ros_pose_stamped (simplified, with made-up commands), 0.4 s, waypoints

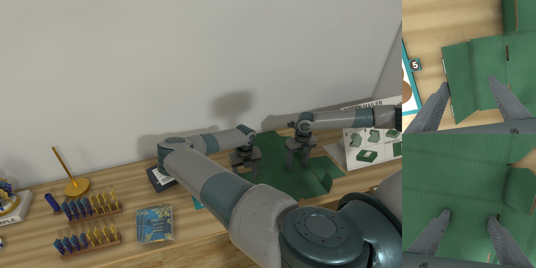R 658 -156 795, 0 0 -100, 0 -100 0, 70. L 619 122 826, 0 -5 -100, 0 -100 5, 71. Base. Camera -53 407 1645, 79 -12 -60, -22 -97 -8
right_pose: {position: {x: 0.6578, y: -0.1563, z: 0.7948}, orientation: {x: 1.000, y: 0.000, z: 0.000, w: 0.001}}
right_gripper: {position: 0.0698}
left_pose: {position: {x: 0.6189, y: 0.1224, z: 0.8261}, orientation: {x: 1.000, y: 0.001, z: 0.001, w: 0.025}}
left_gripper: {position: 0.0713}
base: {forward: 0.0000, left: 0.0000, turn_left: 0.000}

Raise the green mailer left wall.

right_pose: {position: {x: 0.6581, y: -0.1558, z: 0.7826}, orientation: {x: 1.000, y: 0.000, z: 0.000, w: 0.002}}
right_gripper: {position: 0.0704}
left_pose: {position: {x: 0.6193, y: 0.0836, z: 0.7966}, orientation: {x: 0.999, y: 0.000, z: 0.001, w: 0.033}}
left_gripper: {position: 0.0697}
base: {forward: 0.0000, left: 0.0000, turn_left: -0.001}
